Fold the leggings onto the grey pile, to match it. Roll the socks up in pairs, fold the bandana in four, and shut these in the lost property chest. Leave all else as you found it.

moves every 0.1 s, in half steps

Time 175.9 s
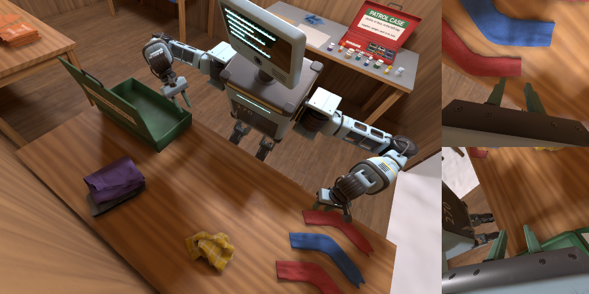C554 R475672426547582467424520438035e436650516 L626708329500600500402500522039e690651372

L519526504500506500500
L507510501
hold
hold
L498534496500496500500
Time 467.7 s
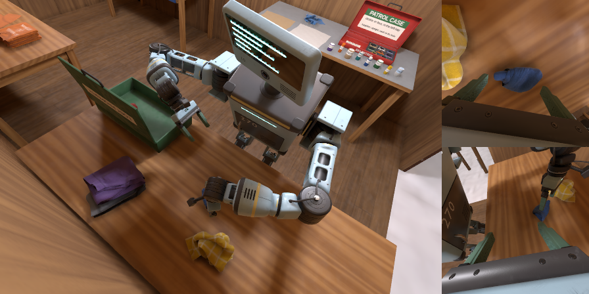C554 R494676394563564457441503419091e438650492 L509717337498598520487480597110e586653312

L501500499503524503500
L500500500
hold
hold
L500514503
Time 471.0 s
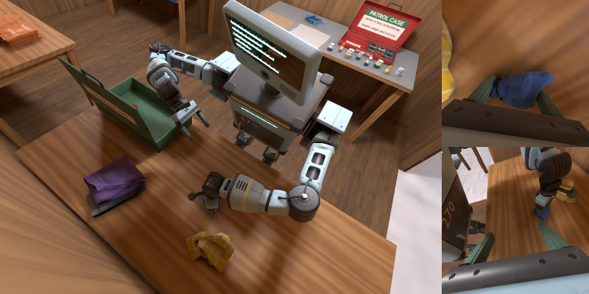C554 R494676394563564457441503419091e438650492 L510732339500600502494498600079e580657314

hold
hold
hold
hold
hold
hold
hold
hold
hold
hold
hold
hold
hold
hold
hold
hold
hold
hold
hold
hold
hold
hold
hold
hold
hold
hold
hold
hold
hold
hold
hold
hold
hold
hold
hold
hold
hold
hold
hold
hold
hold
hold
hold
hold
hold
hold
hold
hold
L500500500500500500494
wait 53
L500500500500500500493
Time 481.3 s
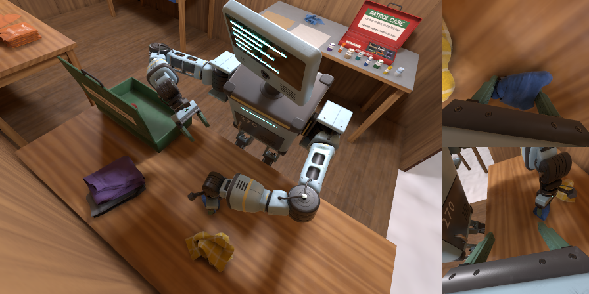C554 R494676394563564457441503419091e438650492 L510732339500600502494498600073e580657314

hold
hold
hold
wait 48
L500500500500500500515
hold
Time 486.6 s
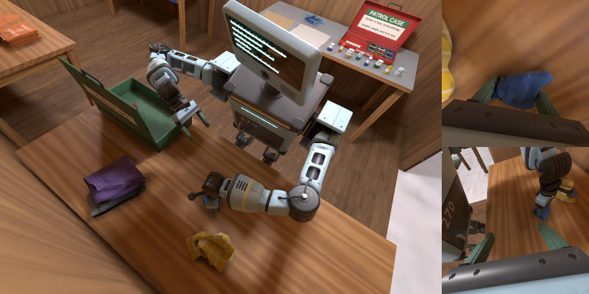C554 R494676394563564457441503419091e438650492 L510732339500600502494498600080e580657314

hold
hold
L500498500500500500519
L500496500
L500490500500500500513
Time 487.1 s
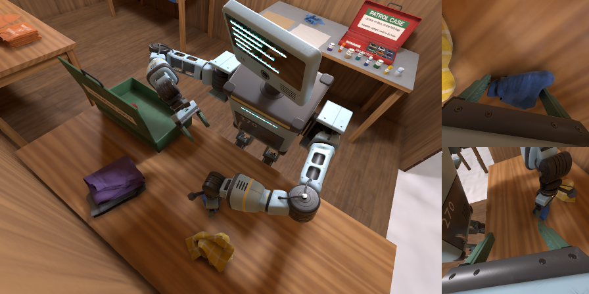C554 R494676394563564457441503419091e438650492 L510732339500600502494498600107e581657314

L500480500
L500466500
L500452500
L500458500
L500478500
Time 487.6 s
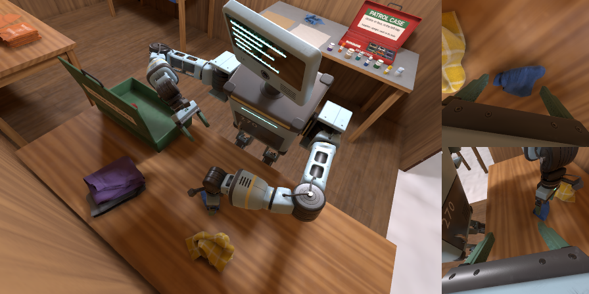C554 R494676394563564457441503419091e438650492 L510722339500600502494498600108e581652313

L500496500
hold
hold
R499502501506504503500 L500476494e504482498
R499504501514508505500 L502454489e508468497
R499506501517510505500 L502446483
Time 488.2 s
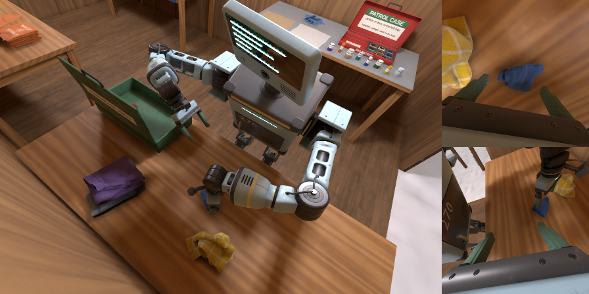C554 R494676395560569459438507422091e438650490 L511716337500600502495498600108e582648313

R497508500516510507500 L504452481500498500494
R499508499513510507500 L505458477500492500500
R503508497512510508500 L508464474499486499493
R507510493512510508500 L509468467499482499500
R509510487510510510503 L509470464500482500494
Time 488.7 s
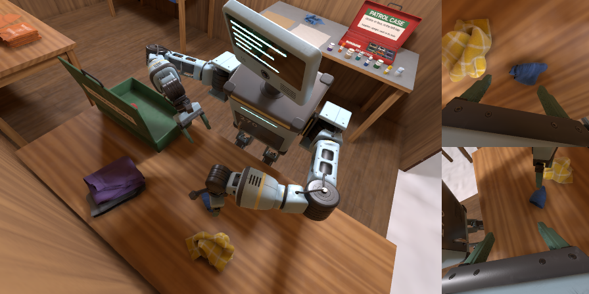C554 R494679393551577462430511429091e436649485 L512706330500600501484499599091e586642312

R511510483510512510500 L511472461500482500500
R515510481510512510500 L516472457499480499494
R518512478509510508500 L517474456499480499500
R518514475510510507500 L518476454500482500494
R520514472512510508500 L518478451499482501500
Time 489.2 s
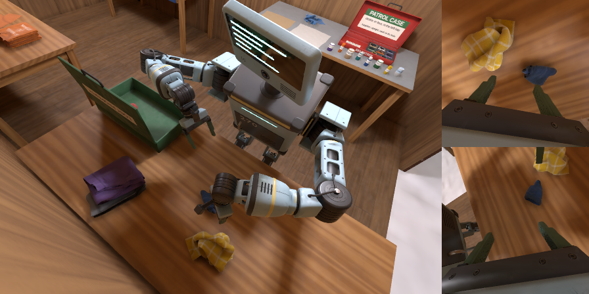C554 R498682388541584465422512438094e433647471 L517699319500600501467499594078e592639310

R522514471510510510500 L518478451499482501494
R523514470510512510503 L517480453499482499500
R522516468509512508500 L518482454499482499494
R522516468509510508500e506484426 L517482456499480499500
R522516468512510508500e509480426 L517484456500480500494
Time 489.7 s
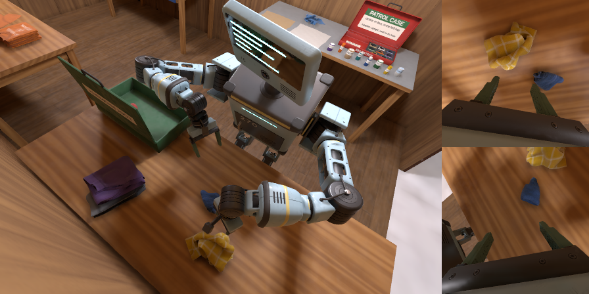C554 R504686379530590469416510447097e433644452 L521693306500600500451500587061e598637309

R520516470512510508500 L516484460499482501500
R519518468509510508503 L516486463499482501497
R516518471509510508500 L514488467499484499500
R513518471510512510500 L512488470499488499500
R512520470510512510500 L510488471500488500500
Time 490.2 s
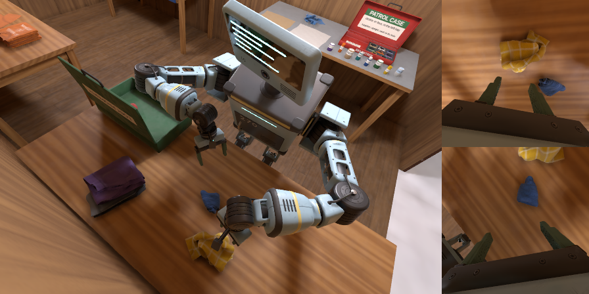C554 R509691371520595476410508457100e437640433 L525690297500600500439501579057e601636308

R509520470509512508500 L512488470500488500495
R507522469509514505500 L512488470500488500500
R506524467509514505500 L510488471500490500500
R505526466509514505500 L510488471500490500500
R503528465509514508503 L512490473500488500495e506492500
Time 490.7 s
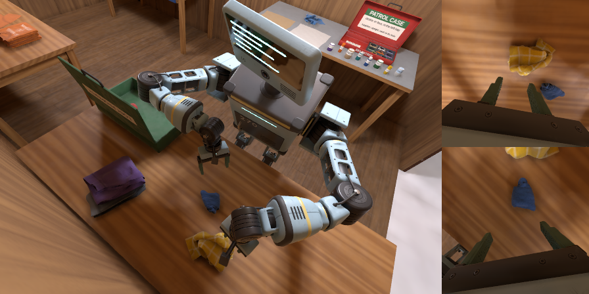C554 R511697362511598482405505470101e443641420 L528687289500600500431500572048e603635308

R500530462509512508500 L510490474500488500500e504490501
R500530459509512508500 L510492474500488500500
R499532458510514507500 L511492477500488500500
R499534458509514505500 L511494477500488500495
R497534456507514507500e533504459 L509494478500488500500
